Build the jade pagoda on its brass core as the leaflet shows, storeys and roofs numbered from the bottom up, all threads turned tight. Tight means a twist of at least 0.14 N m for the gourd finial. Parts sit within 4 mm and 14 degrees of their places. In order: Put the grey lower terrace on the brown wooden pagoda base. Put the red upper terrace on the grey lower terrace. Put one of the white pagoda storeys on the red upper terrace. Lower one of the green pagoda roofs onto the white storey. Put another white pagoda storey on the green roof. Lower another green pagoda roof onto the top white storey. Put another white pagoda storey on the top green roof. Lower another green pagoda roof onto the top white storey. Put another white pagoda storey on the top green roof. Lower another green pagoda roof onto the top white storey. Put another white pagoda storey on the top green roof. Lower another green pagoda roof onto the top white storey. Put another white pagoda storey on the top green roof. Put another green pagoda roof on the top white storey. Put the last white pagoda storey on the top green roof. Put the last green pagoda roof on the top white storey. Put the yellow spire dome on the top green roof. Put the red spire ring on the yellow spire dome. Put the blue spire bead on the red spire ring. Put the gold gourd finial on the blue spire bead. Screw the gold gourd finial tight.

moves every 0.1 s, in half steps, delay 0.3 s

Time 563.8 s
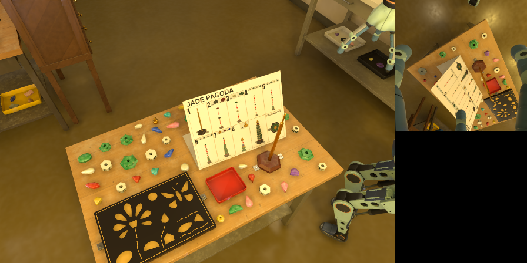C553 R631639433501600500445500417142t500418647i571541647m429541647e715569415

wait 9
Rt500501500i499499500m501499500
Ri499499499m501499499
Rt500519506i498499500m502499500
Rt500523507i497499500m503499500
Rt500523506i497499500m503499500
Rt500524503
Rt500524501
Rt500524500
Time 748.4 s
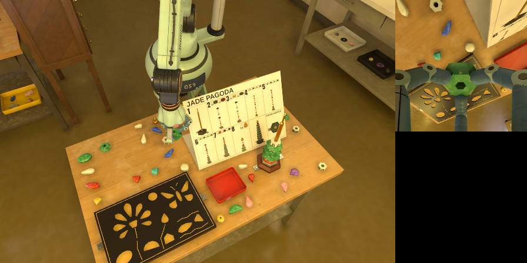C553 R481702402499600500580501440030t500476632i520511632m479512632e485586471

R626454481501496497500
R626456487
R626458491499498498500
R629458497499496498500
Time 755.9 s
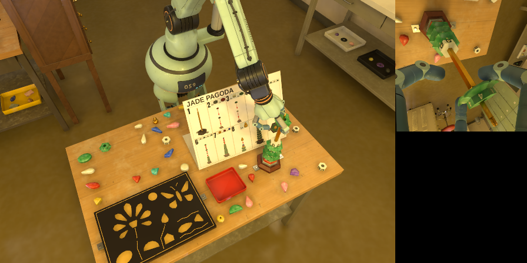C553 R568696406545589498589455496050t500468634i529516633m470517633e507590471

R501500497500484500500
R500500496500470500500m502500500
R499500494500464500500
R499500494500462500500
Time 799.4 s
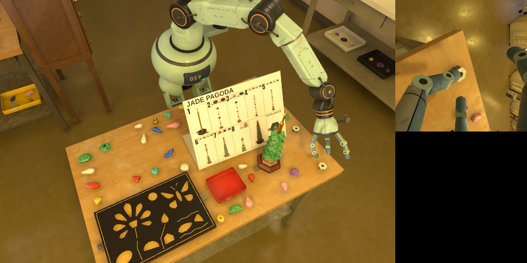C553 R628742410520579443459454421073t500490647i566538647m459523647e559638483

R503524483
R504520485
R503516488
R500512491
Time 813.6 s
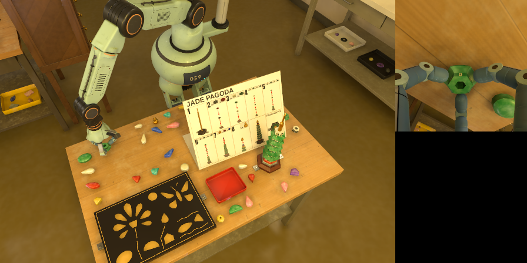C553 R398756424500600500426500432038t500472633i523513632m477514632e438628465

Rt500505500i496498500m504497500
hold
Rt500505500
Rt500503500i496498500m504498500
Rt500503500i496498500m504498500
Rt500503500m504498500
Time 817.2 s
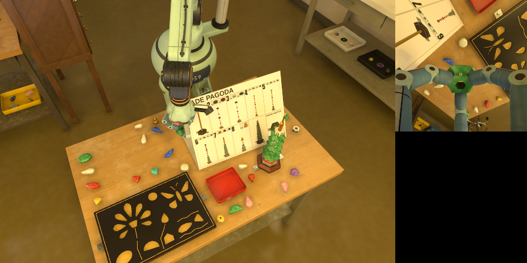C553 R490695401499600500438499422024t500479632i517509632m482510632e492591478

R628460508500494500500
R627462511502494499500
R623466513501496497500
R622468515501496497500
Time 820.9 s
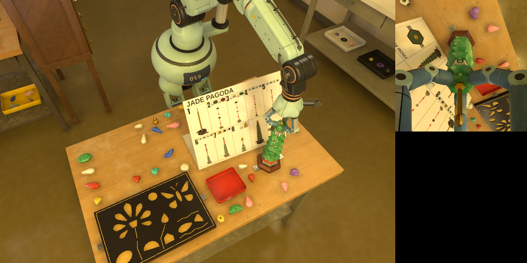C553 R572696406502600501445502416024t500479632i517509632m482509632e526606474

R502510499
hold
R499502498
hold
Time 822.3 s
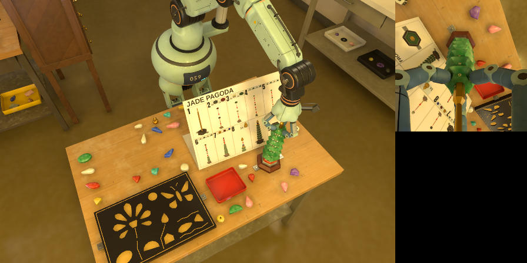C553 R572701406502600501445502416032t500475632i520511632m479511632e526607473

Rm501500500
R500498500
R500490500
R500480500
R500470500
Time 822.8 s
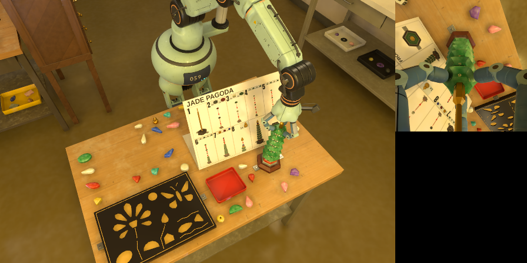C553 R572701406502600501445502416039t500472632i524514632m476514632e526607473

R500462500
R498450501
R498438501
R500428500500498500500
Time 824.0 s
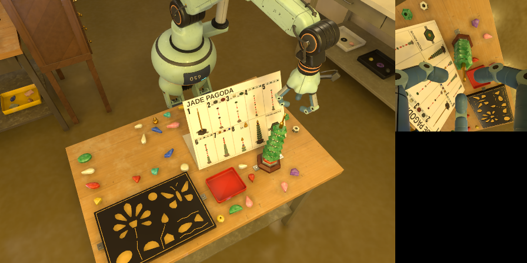C553 R580671409501600501459502409039t500473632i524514632m476514632e527603478

R584574556498442501500
R565590553498440501500
R550600554499438498500
R531608552499438498500
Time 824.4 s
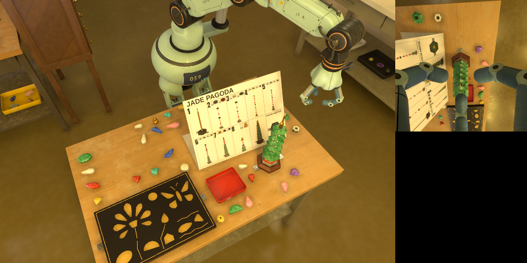C553 R601679419500600501496501400039t500473632i524514632m476514632e538610480

R517614550499440498500
R507616548500440500500
R500618547498440501500
R492616544499446498500
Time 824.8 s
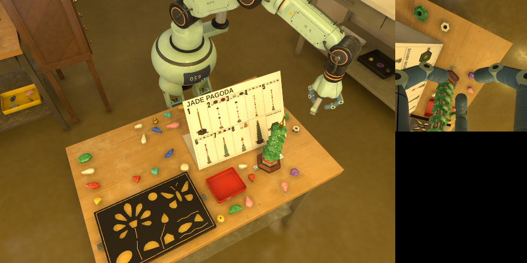C553 R610701431500600501541501409039t500473632i524514632m476514632e545613483

R488608541499452498500
R488594536500460500500
R494574529500472500500
R499552522499482498500
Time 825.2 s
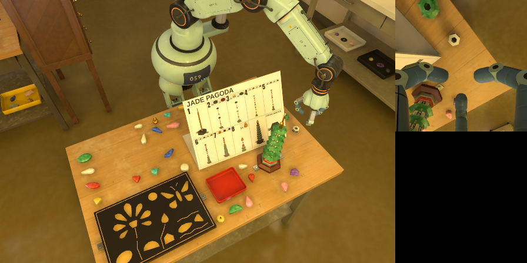C553 R609727441500600500576500435039t500473632i524514632m476514632e549617484

R505532515499488498500
R504516509500494500500
hold
hold
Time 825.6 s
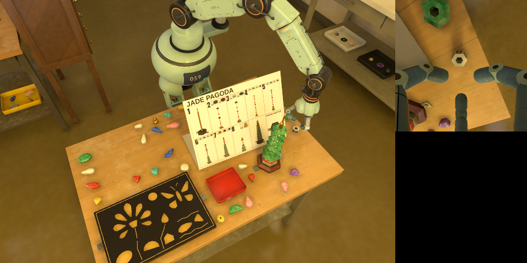C553 R608741447500600500587500451039t500473632i524514632m476514632e552622484

hold
hold
R496516502
R494532505
R495538504500498500500
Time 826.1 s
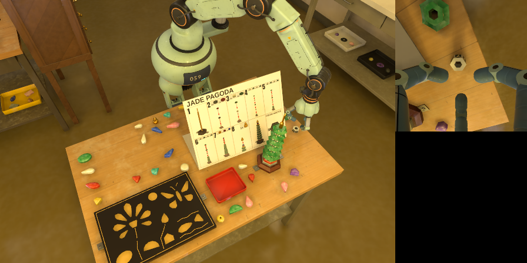C553 R608743448500600500588500452039t500473632i524514632m476514632e553623484

R496538502
R498534501
R498528501
R500522500
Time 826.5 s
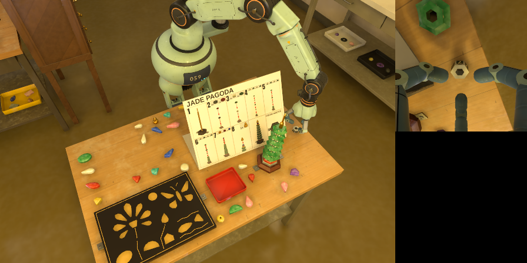C553 R608749449500600500588500453039t500473632i524514632m476514632e554626484

R500516500
R500512500
R500508500
R500504500
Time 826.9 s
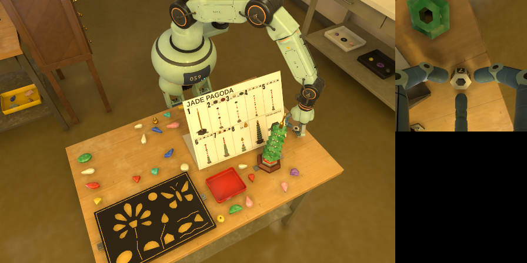C553 R607755449500600500588500453039t500473632i524514632m476514632e555630483

hold
hold
Rt500505500i496498500m504498500
hold
Rm504498500
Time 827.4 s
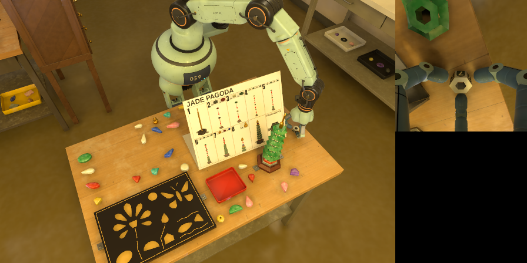C553 R607756449500600500588500453039t500473632i524514632m476514632e556632482

Rt500503500i496498500m504497500
Ri496498500m504497500
Rt500503500i496498500m504497500
Rt500503500i496498500m504498500
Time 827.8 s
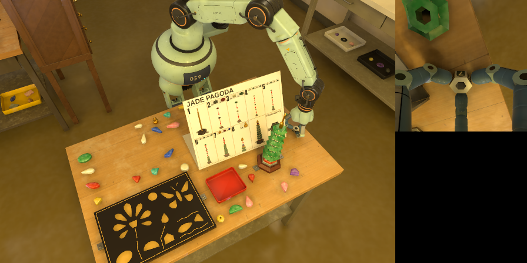C553 R607756449500600500588500453030t500477632i520512632m480512632e556632482

Rt500504500i499499500m500500501
Rt500500499i498499499m502499499
Rt500502498i495497497m505497497
Rt500503497i493495495m508495495
R500492500m507496495
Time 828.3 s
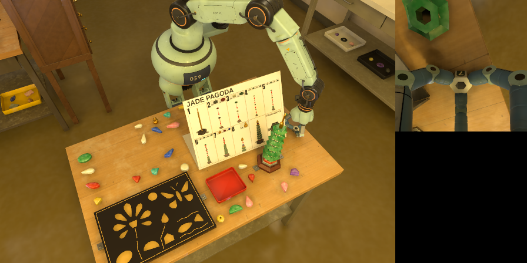C553 R607756449500600500588500453023t500480633i517510633m483510633e556632482

R500482500i494497496
R500470500m506497496
R501456502500502500500
R501436502500514500500t500504498
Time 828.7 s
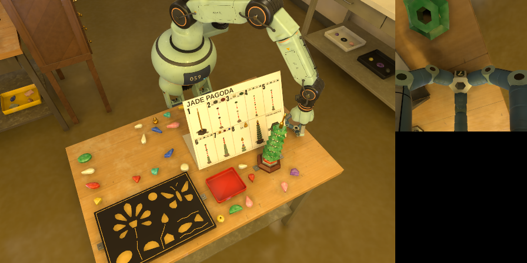C553 R607755449500600500588500453021t500480632i516509632m485508632e556631482

R498416505500526500500
R495394504500538500500
R490378502501550502500
R480372494503558501500
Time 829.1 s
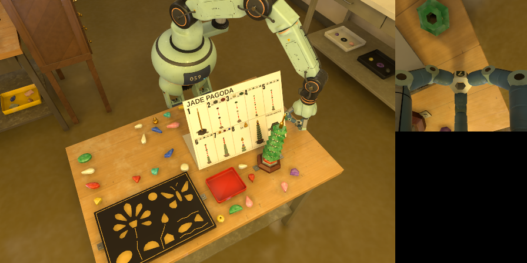C553 R607744449500600500585499447021t500480632i516509632m485508632e553624484

R466376485502562499500
R456384472502564499500
R448392460501564502500
R440402448501564502500
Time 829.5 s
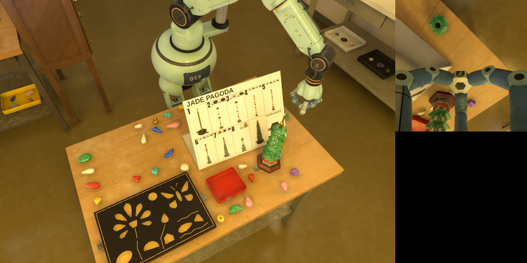C553 R604717448501600500559499419021t500480632i516509632m485508632e546608489

R437410441503562501500
R433418432503562501500
R428424423500564500500
R428436417500560500500
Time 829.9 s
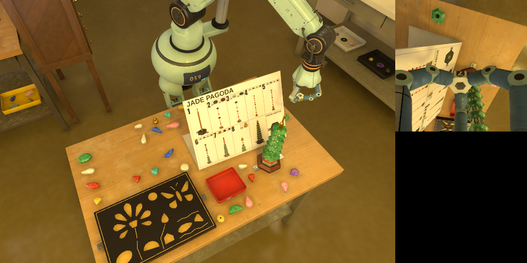C553 R593695439501600500514500401021t500480632i516509632m485508632e534596491

R430446413501554502500
R445464420501544502500
R458476429498534501500
R473490447498522501500
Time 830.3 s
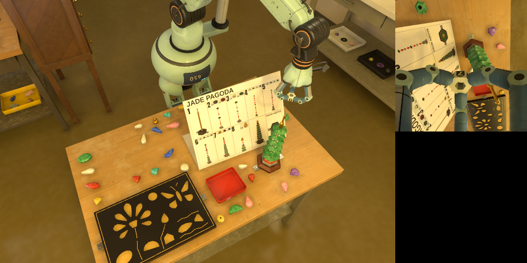C553 R577679422501600500468501405021t500480632i516509632m485508632e525593488

R485498463498514501500
R495502480
hold
hold
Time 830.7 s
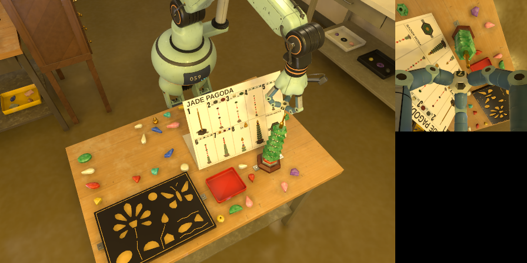C553 R569675408501600500447500415021t500480632i516509632m485508632e522597481

hold
R506506499502500499500
R512510497504500498500
R512514497504500498500
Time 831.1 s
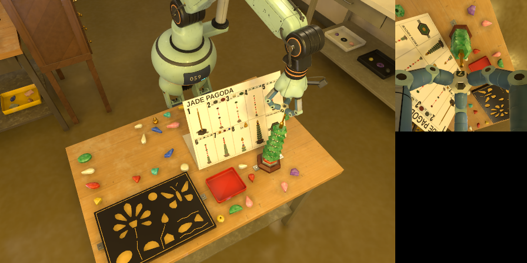C553 R569675407500600500446500416021t500480632i516509632m485508632e522599479

R510518498
R504520500502500499500
R500522500
R500526500
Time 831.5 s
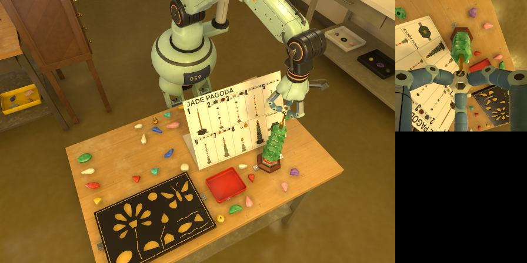C553 R571677406501600502446502416021t500480632i516509632m485508632e524601478

R500532500
R500536500
R499538498
R500534500m505496497
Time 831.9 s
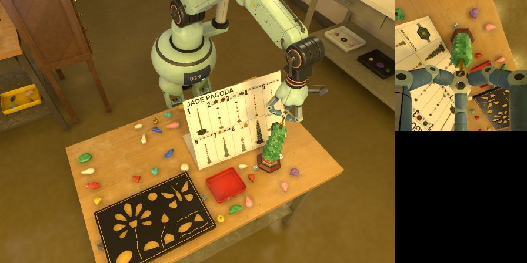C553 R571683406501600502446503416021t500480632i516509632m485508632e524602477

R500528500
R500522500
R500520500
R500518500
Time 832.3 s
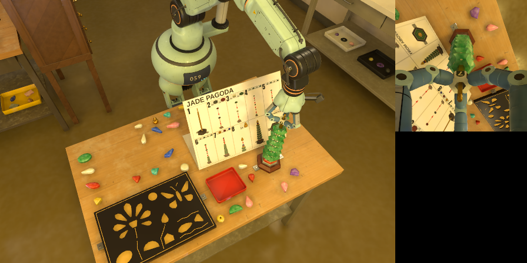C553 R571690406501600503446503416021t500480632i516509632m484508632e525604475

R500518500
R500516500
R500514500
R500512500
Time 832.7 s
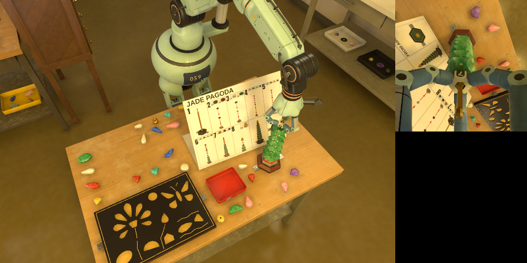C553 R571695406501600502446503416021t500480632i516509631m484508632e526605475

R500508500
R500504500
Ri495497498m506497497
hold
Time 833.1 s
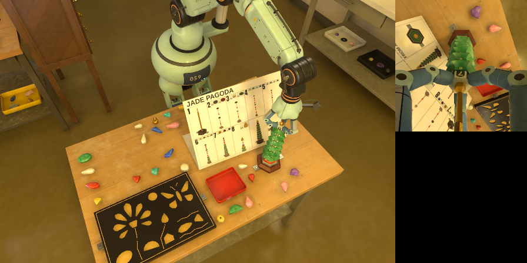C553 R571697406501600502446503416021t500480632i516509631m484508632e526606474

hold
Rt500502499i497498499m503499499
Rt500499500i499500500m500499500
Rt500498500i502501500m498501500
Rt500496500i504502500m496502500
Rt500496500i504503500
Ri503502500m497502500
Ri502502500m497502500
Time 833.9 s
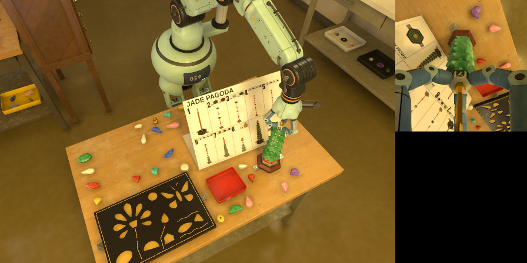C553 R571698406501600502446503416024t500478632i517510632m483508632e526606474

Ri502501500m498502500
Rm498502501
Ri501501501
R500494500
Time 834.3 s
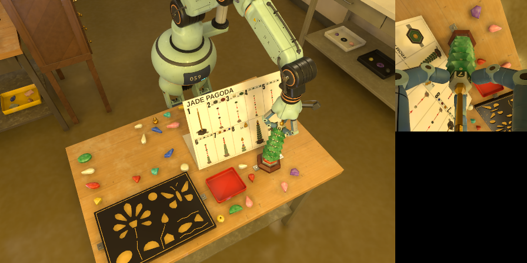C553 R571698406501600502446503416032t500475632i520512632m480510632e526606474

R500486500
R500474500
R500464500
R500452500
R498436501
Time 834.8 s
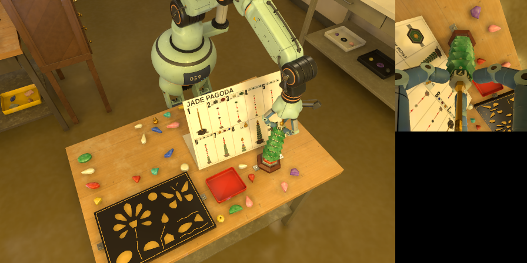C553 R571696406502600502446503416035t500474632i522513633m478512633e526606474

R501432502
R503436501
R516450506
R536464512
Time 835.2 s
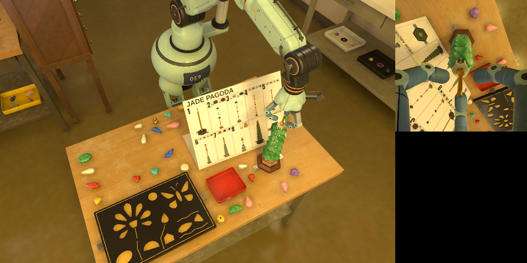C553 R571686406502600502446503416035t500474632i522513633m478512633e525603476

R561482518
R585496526499498503500
R601512536
R611528543
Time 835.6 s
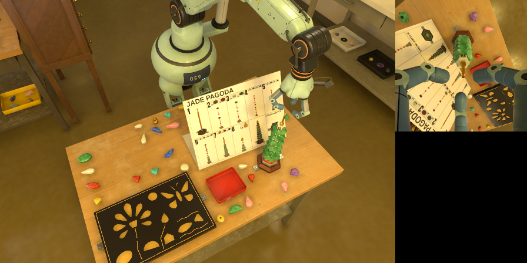C553 R575674407502600502446503416035t500474632i522513633m478512633e526602478

R610542550500498500500
R603552553499498503500
R592562559
R579574564498498501500
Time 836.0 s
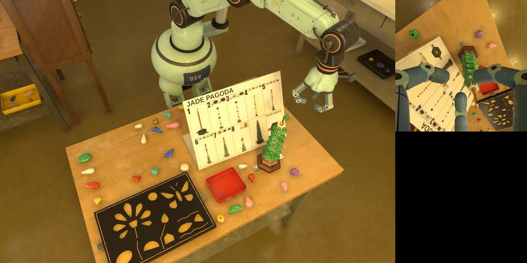C553 R596676415500600502447501415035t500474632i522513633m478512633e538611478

R563586572
R542594575498498501500
R515596575499498503500
R493598574
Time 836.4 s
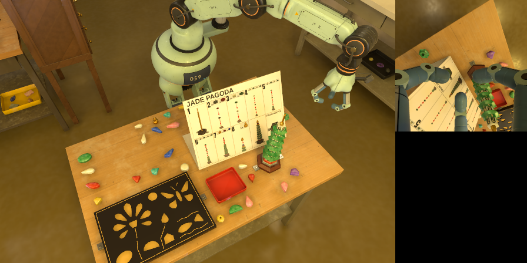C553 R616690428498600501448499415035t500474632i522513633m478512633e550622482

R472594573500498500500
R454592570500496500500
R440588566498498501500
R433582560499498503500
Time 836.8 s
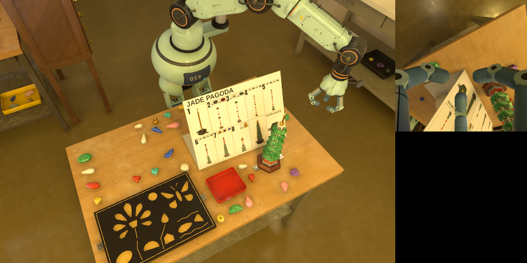C553 R620711444496600500449498414035t500474632i522513633m478512633e554619488

R441572552
R451562545
R466548536
R483534526
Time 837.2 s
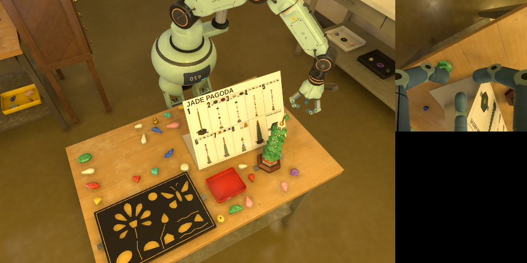C553 R608730459495600499451496413035t500474632i522513633m478512633e552613492

R493522514
R498510505
hold
hold
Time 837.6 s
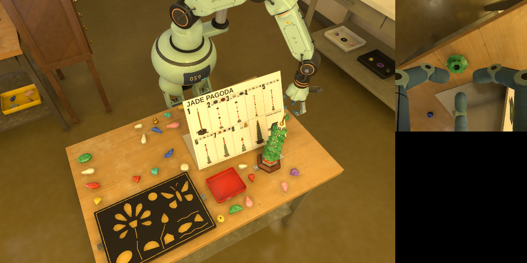C553 R600741467495600499451496413035t500474632i522513633m478512633e552613493

R496514502
R493530503
R492540502
R494538501
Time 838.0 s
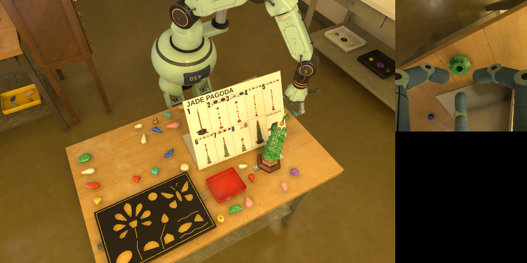C553 R600743468495600499451497413035t500474632i522513633m478512633e553613493

R496532502498498501500
R496528502
R498522501500500500500
R499516498
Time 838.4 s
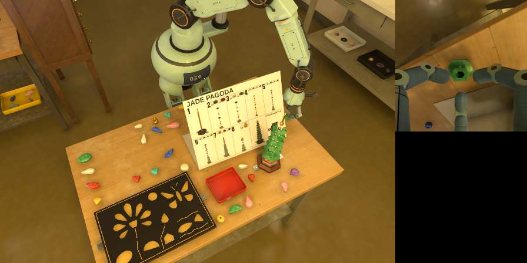C553 R598750468494600499451497413035t500474632i522513633m478512633e555618491

R499510498
R500508500
hold
R500502500
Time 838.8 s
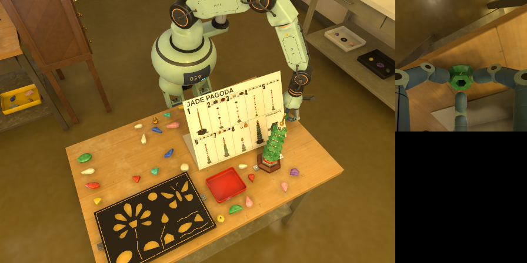C553 R598755468494600499451496413035t500474632i522513633m478512633e556621490

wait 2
Rt500505501i496497500m505498500
hold
Rt500505500i496497500
Rt500504500i495497500m505497500
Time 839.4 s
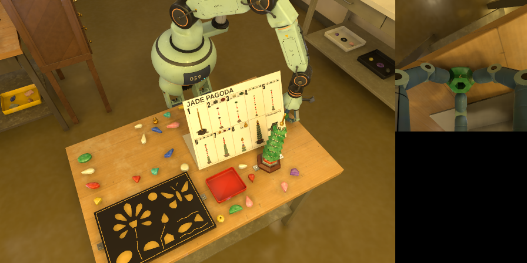C553 R598756468494600499451496413035t500474632i522513633m478512633e557622490

Rm500500499
Rt500503500i495497500m500500499
Rt500504500i495497500
Rt500499500i499499499m502499499
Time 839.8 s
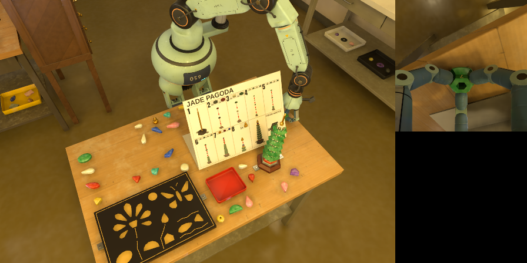C553 R598756468494600499451496413026t500479633i518511633m482511633e557622490

Rt500501498i496498497m505497497
Rt500503497i494496495m508495496
Rt500505497i493496495m508495495
Ri493496496m507496496
R501498502t500504498
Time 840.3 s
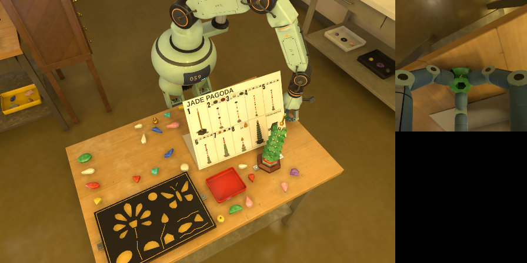C553 R598756468494600499451496413023t500481632i516509632m482510632e556622490

R501490502t500502499i496498498m505498498
R504476503
R508462503
R513446500500502500500
R520432495500508500500
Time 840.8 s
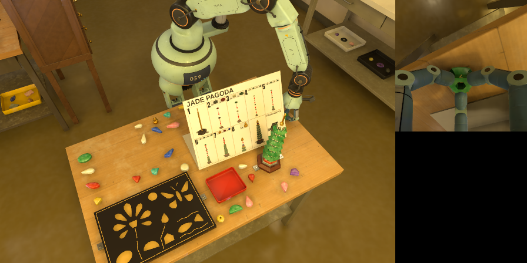C553 R598755468494600499451496413022t500481632i516509632m483510632e556621490

R533416486500516500500
R551402476502524499500
R561394469501528497500
R564392463501530497500t500503498i495497497m506496497
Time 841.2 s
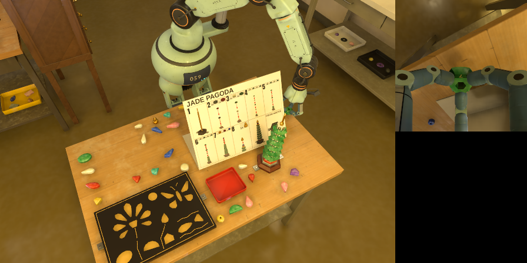C553 R601744468494600499449496414022t500481632i516509632m483510632e554615493

R561388456499532498500t500504498i494497497
R553388448500534500500m507496496
R537390443499534498500i493497497
R517394437499534498500
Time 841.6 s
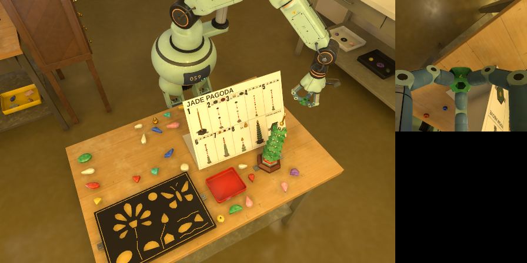C553 R611725463495600500435497424022t500481632i516509632m483510632e552610495

R492398431499534498500
R465412430499532498500
R436424431499534498500
R410438432499534498500i495498497m505497497
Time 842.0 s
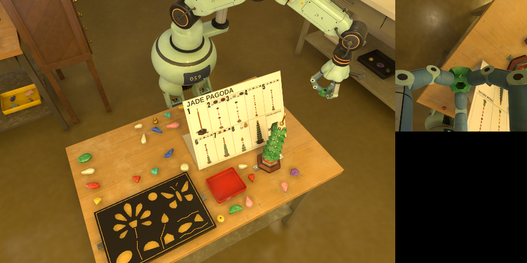C553 R622697450497600501416498445021t500481632i516508632m483509632e551612492

R395450437499534498500t500503499i496498498m504497498
R385464439500534500500
R382476441500532500500t500504498i495498497m505497497
R386486445498528501500i494497496m506496496
